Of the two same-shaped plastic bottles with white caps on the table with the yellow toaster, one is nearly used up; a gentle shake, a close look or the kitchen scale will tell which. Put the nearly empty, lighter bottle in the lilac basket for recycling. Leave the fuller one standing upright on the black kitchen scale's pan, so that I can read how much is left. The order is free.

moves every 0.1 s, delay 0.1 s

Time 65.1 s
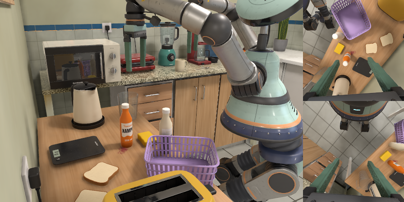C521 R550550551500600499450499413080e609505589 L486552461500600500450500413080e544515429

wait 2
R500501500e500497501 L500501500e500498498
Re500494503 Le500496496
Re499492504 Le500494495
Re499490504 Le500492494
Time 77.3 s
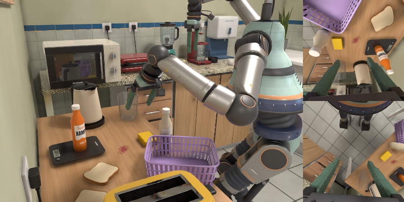C521 R550550551500600499450499413080e605481596 L487587461471585544414498448077e560567402

L549498495500517498500e526509497
L545506500500515498500e528504495
L537514505499512499500e525506498
L522519508500509499500
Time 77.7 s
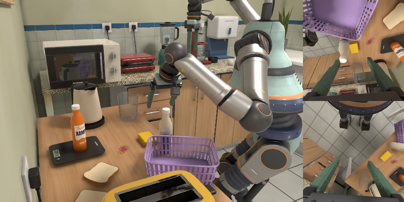C521 R550550551500600499450499413080e605480596 L509585459486586549403499474077e571572401

L509520509500506499500
L503513507500504499500
L501505503
L500500500500500500500
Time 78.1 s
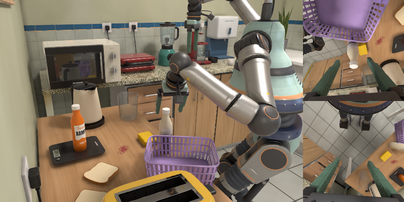C521 R550550551500600499450499413080e605481596 L515593462492587549401500484077e575574402

hold
L500502501500500500496
L499512507
L497524515
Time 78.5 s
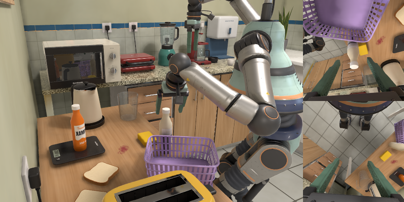C521 R550550551500600499450499413080e605481596 L515594463492587549401500484073e575574402

L496534521500500500496
L496539524
L496539524500499500496
L496533520
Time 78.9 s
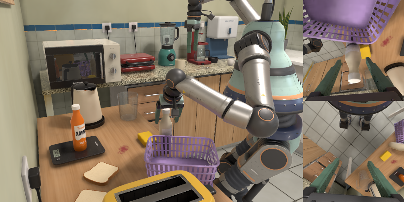C521 R550550551500600499450499413080e605481596 L514609472493587549401500485065e575576403

L497525514
L498516509
L499507504
L500502501
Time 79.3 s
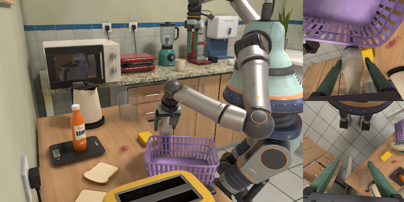C521 R550550551500600499450499413080e605481596 L513618478492587549401500484065e574579405

L500500500500500500497
L500500500500500500496
L500500500500500500496
hold
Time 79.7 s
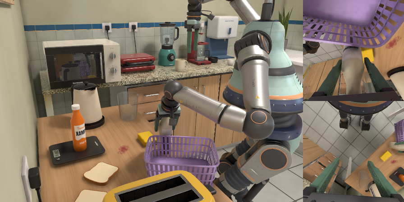C521 R550550551500600499450499413080e605481596 L513619478492587549401500484058e574579406

L500500500500500500496
hold
L500500500500500500496
hold
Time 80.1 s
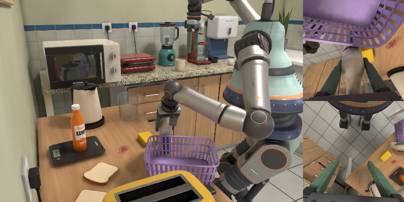C521 R550550551500600499450499413080e605481596 L513619478492587549401500484050e574579406

L500500500500500500496
hold
L500500500500500500496
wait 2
L500492500
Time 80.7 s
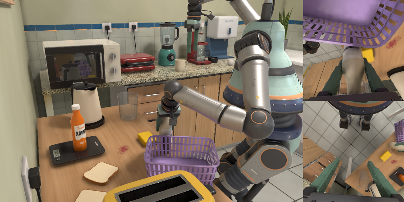C521 R550550551500600499450499413080e605481596 L513619478492587549401500484049e574579406

L500483500
L500475500
L500471501
L500480500
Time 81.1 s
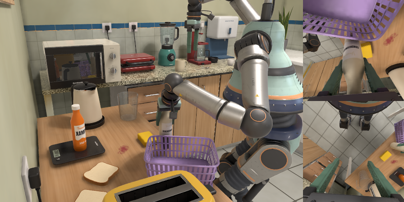C521 R550550551500600499450499413080e605481596 L513611478492587549401500484049e572577405

hold
L500500500
hold
L500498501
L500488505500498500500
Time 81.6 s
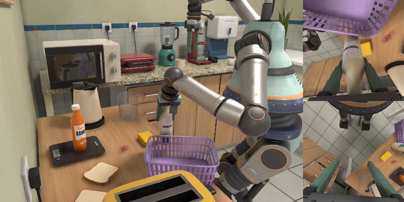C521 R550550551500600499450499413080e605481596 L513607478492587549401500484049e570576404

L500476509500497500500
L501465507500495500500
L502460499500493500500
L502465485500492500500
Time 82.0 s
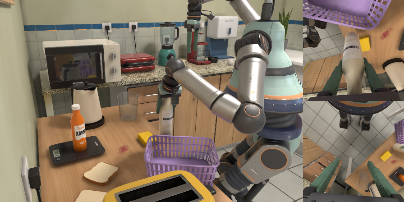C521 R550550551500600499450499413080e605481596 L513598480490587549402500479049e565573404

L501473471500491500500
L502486458501489500500
L502499449500488500500e538511498
L503514447500488500500e547504495
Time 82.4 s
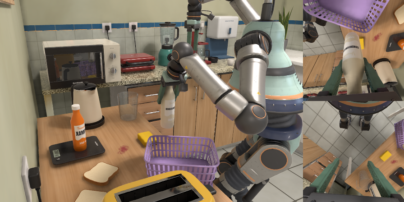C521 R550550551500600499450499413080e605481596 L514586469482586547406500465049e569575404

L504526451499488500500e550503498
L504537460499488500500e546509507
L504543470499490500500e539512513
L503541482500493500500
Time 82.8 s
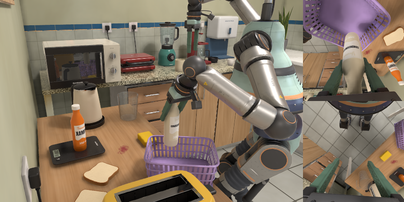C521 R550550551500600499450499413080e605481596 L515596448474586543414500449049e590578404

L501535491500495500500
L501528496e510511512
L500521499e506510511
L500516500e503506507
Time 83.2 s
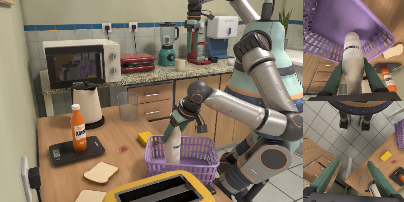C521 R550550551500600499450499413080e605481596 L516610443471586541418500442049e600583410

L500511500
L500507500
L500505500
L500503500
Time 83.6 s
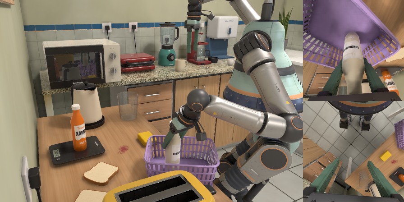C521 R550550551500600499450499413080e605481596 L516617443471586541418500442049e601585412

L500501500500499500528
hold
hold
hold
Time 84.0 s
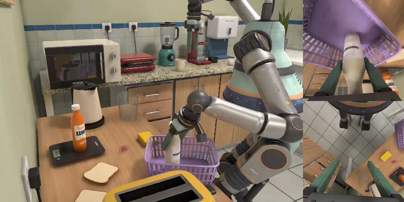C521 R550550551500600499450499413080e605481596 L516618443471586541419500442057e601585412

hold
hold
hold
hold
L503488496500500500503
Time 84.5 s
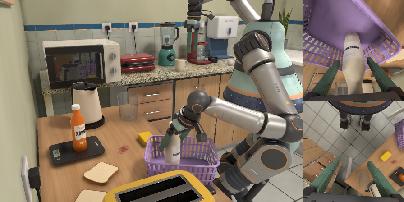C521 R550550551500600499450499413080e605481596 L516618443471586541419500442077e601585412

L507475492
L509469489
L509467488
L508469489
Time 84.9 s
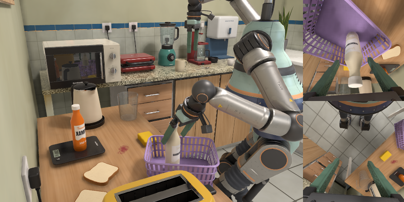C521 R550550551500600499450499413080e605481596 L518607439470586541419500442080e602583410

L508473491
L508469490
L509464487
L509466488e496487489
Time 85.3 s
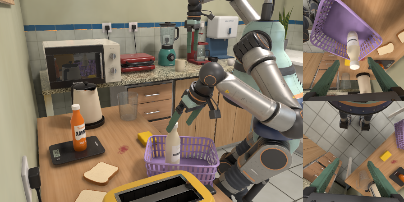C521 R550550551500600499450499413080e605481596 L522593434470587540419500442080e601579406

L508473491e502481488
L504485495e503485491
hold
L499500500
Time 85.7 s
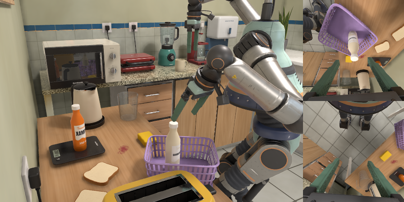C521 R550550551500600499450499413080e605480596 L525584431471587540419500442080e600573402

hold
L500500500
hold
hold
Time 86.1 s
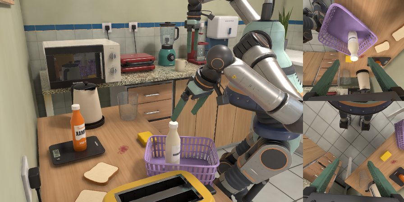C521 R550550551500600499450499413080e605481596 L525584431471587541419500442080e600572402

hold
hold
hold
hold
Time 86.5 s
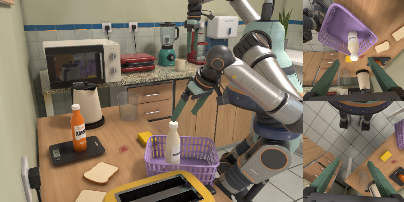C521 R550550551500600499450499413080e605481596 L525584431471587541419500442080e600573402

done
